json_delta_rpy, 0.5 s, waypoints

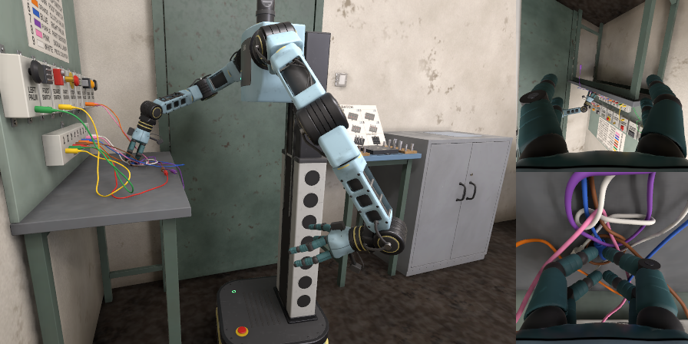R 555 -238 849, 40 8 -91, -19 98 0, 4, tips 19 -12 129, 19 8 128, -19 8 128, -19 -7 128. L 3 365 724, 64 -67 -39, 68 72 -12, 112, tips 19 66 131, 19 -66 131, -19 -66 131, -19 66 131. Base. Camera 290 1053 1101, -20 -95 -24, -98 20 2

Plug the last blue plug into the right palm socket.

{"right": {"position": {"x": 0.9, "y": -1.4, "z": -2.2}, "rotation": {"roll": 0.0, "pitch": 0.0, "yaw": 1.0}, "grip": 0.00, "thumb": {"thumb_x": 0.0, "thumb_y": 1.5, "thumb_z": -0.6}, "index": {"index_x": 0.0, "index_y": -1.2, "index_z": 0.3}, "middle": {"middle_x": 0.0, "middle_y": -1.1, "middle_z": 0.5}, "ring": {"ring_x": 0.0, "ring_y": 1.8, "ring_z": 0.3}}, "left": {"position": {"x": 0.0, "y": -0.1, "z": 0.0}, "rotation": {"roll": 0.1, "pitch": 0.0, "yaw": 0.0}, "thumb": {"thumb_x": 0.0, "thumb_y": 0.1, "thumb_z": 0.0}, "ring": {"ring_x": 0.0, "ring_y": 0.1, "ring_z": 0.0}}}
